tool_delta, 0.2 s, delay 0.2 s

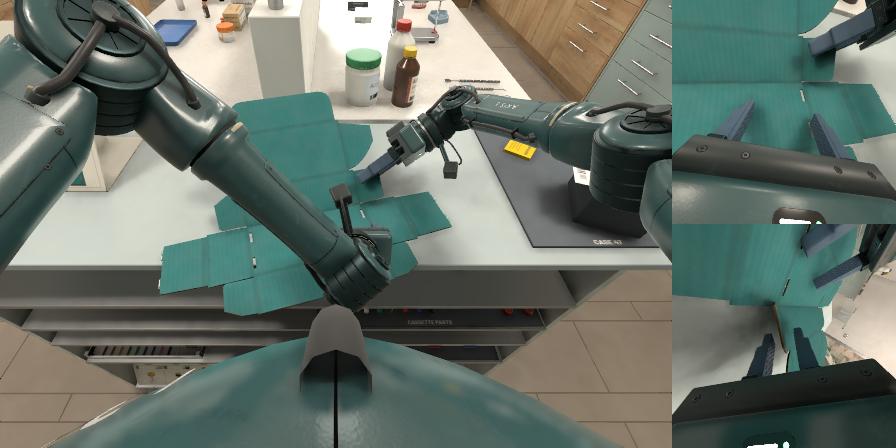R 59 407 466, -79 56 -24, -27 -68 -68, 28. L 25 432 355, 0 58 81, 100 1 -1, 79. Base. Head 0 50. Camera 1349, 0 76 65, 100 0 0

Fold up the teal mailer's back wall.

R501506518494489471494 L484502509498494499501 B500500500
